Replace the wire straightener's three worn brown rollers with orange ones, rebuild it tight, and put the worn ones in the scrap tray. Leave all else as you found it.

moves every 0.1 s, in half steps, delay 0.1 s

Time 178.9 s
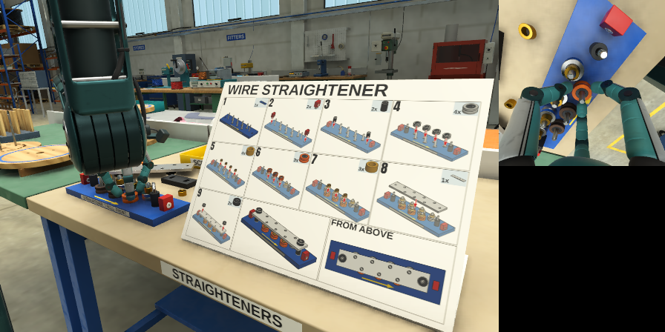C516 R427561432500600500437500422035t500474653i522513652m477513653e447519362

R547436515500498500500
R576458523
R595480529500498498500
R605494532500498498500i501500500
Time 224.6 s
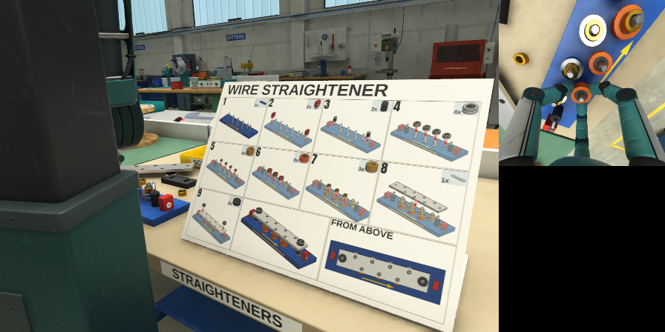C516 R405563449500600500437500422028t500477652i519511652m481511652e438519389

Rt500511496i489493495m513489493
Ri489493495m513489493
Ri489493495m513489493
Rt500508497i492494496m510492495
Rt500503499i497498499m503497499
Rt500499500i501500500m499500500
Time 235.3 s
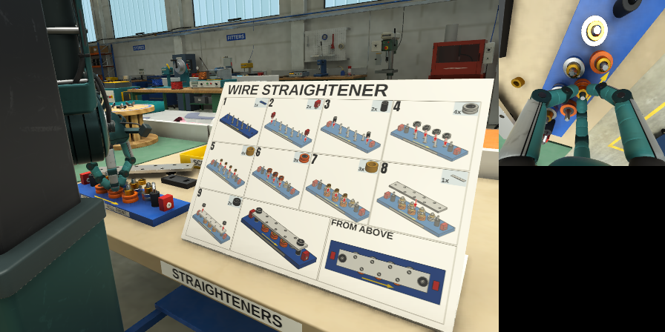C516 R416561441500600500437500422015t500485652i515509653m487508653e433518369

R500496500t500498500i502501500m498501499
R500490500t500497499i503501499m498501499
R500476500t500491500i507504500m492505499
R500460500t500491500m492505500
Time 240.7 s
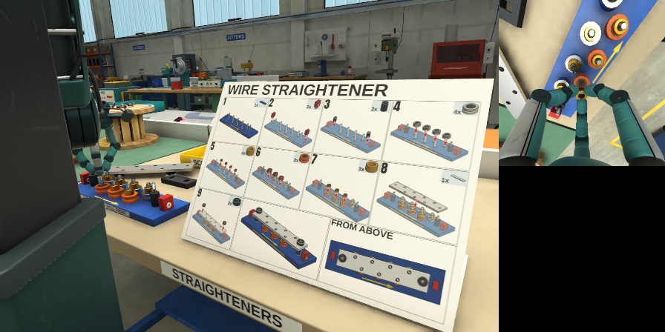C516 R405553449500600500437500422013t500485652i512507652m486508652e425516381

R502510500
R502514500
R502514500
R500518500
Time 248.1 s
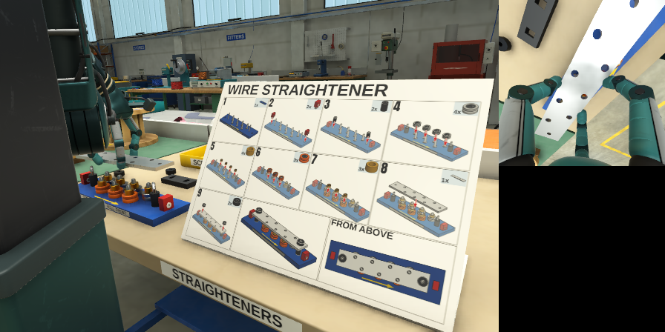C516 R417548447500600501443500418071t500456654i538522653m462522653e431517376

R500514484
hold
hold
hold
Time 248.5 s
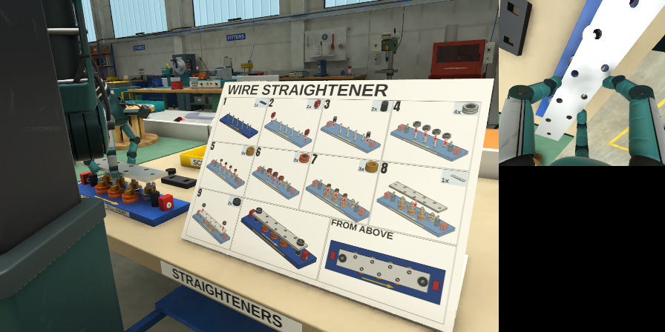C516 R417551441500600500437500422071t500456654i538522653m462522653e432518372

R500506500500502498500
R502512500
R500518500
R500516500
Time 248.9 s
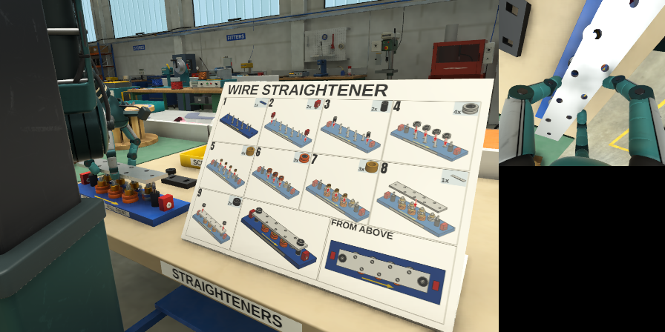C516 R417552441501600500437500423071t500456654i538522653m462522653e432518372

R500510500
hold
hold
hold
R500506500
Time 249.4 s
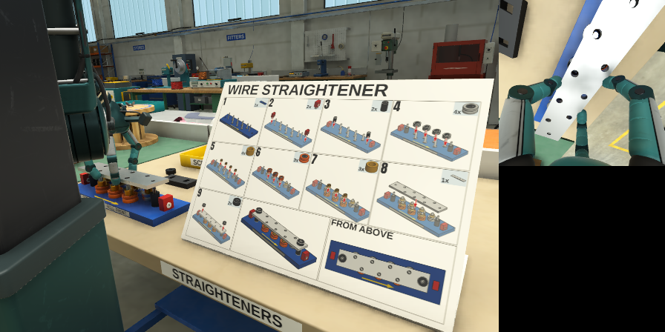C516 R417555442501600500437500423071t500456654i538522653m462522653e432518371

R500516500
R500522498
R500520498
hold
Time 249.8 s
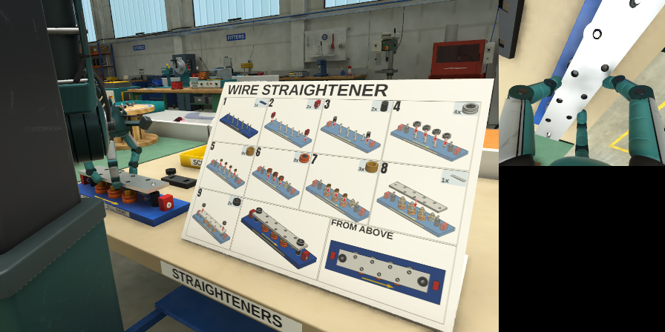C516 R417558442501600500437500422071t500456654i538522653m462522653e432518371

R500502500
hold
R500502500500502500500
hold
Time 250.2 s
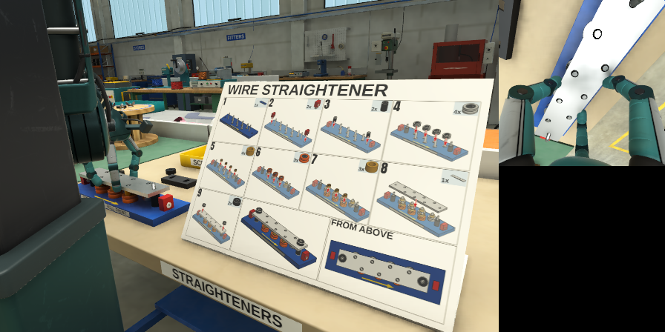C516 R417559441500600500437500423071t500456654i538522653m462522653e433518370

hold
Rt500507499i497498500m504498500
Rt500502500i499499500m501499500
Rt500501500i501500500m499500500
Rt500500499
R502502502500500500500t500500499i501501500m499501500
R502500502t500499500i502501500m498501500
R502486500t500495500i505503500m495503500
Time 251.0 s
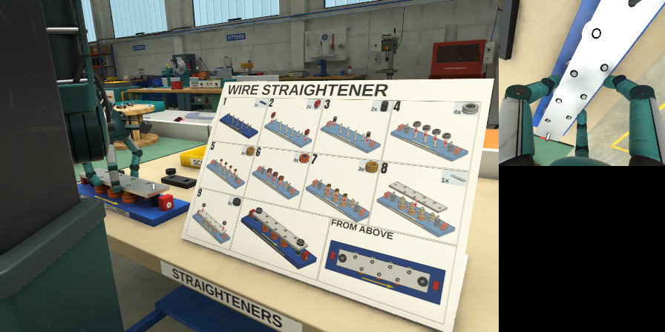C516 R416559441500600500436500423076t500453654i539523654m460523653e433518370

R500468500t500492499i508505499m492505499
R500458502t500495499i506504499m492505499
R500460500t500499499i502501499m497502499
R500476500m501499500
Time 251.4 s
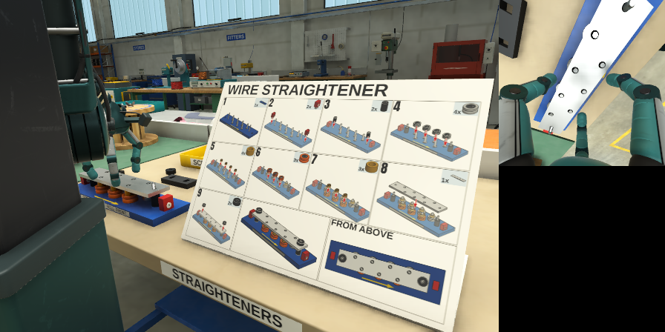C516 R417554441500600501436501423091t500446653i546527653m453527653e432518371

R500490500
Rt500501500m502499500
hold
R500498502t500503500i498499500m502499500
R497490508500498500500t500508500i493496500m507496500
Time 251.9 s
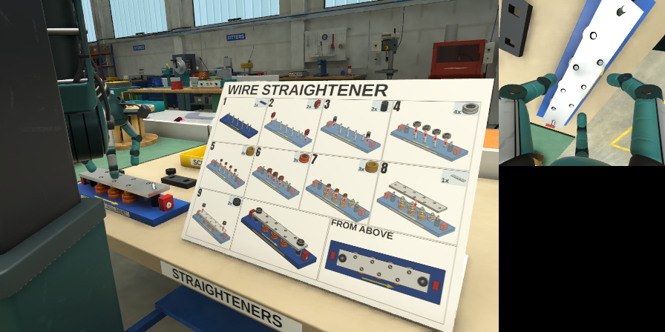C516 R417551441500600500436501423089t500448653i546526652m454526653e432518372

R492482521500494500500t500512500i490494500m510494500
R482486550500484500500t500512500i490494500m510494500
R473494580500476500500t500512500i490494500m510494500
R469500597500470500500t500504500
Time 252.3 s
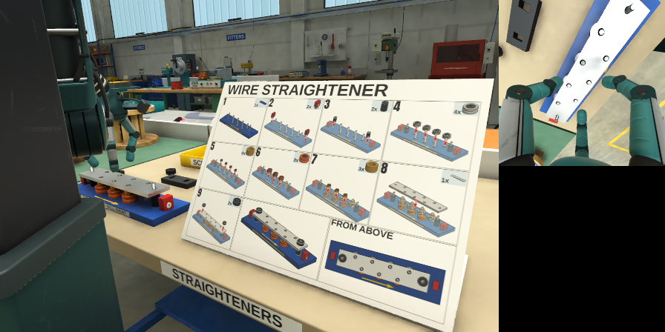C516 R415548446500600500440501420068t500459653i537521653m463521653e430517377

R466500603500468500500t500511497i487492496m513492496
R466500603500468500500t500503500i499499500m502499500
R464498603502468500500t500502500i497499500m503498500
R464498603502468500500t500514495i483490493m517490493
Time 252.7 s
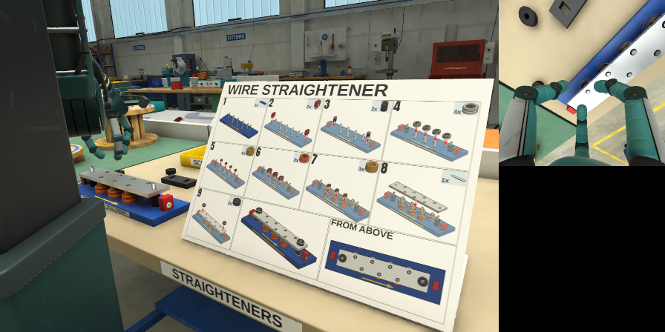C516 R408548467501600499459500409044t500470651i526515651m474515651e424512393

R465502601502468502500t500500501i500500501m501500501
R470522591502472502500t500506499i493496498m507496498
R476544574502478500500t500492503i509505504m491505504
R485550545502486500500
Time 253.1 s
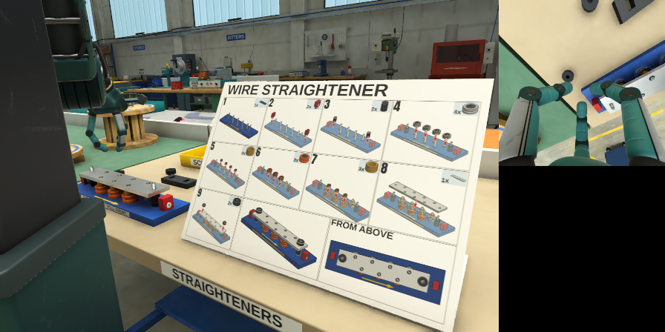C516 R402550486501600499480499402033t500473651i521512650m479512651e420502408

R494542517
R498524502
R500510498
hold
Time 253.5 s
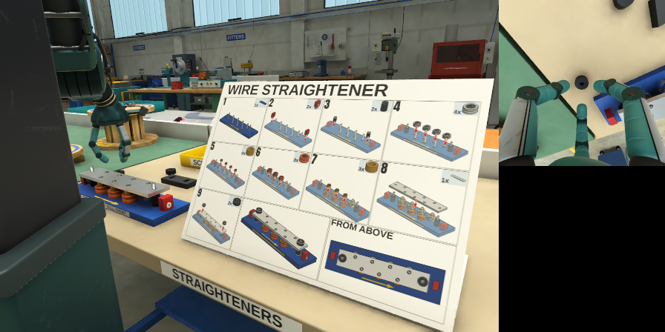C516 R400558492501600499486499401044t500469653i526515652m474515653e419498413

R500500500
R500502500
R500512500496500502500
R500524500492500501500
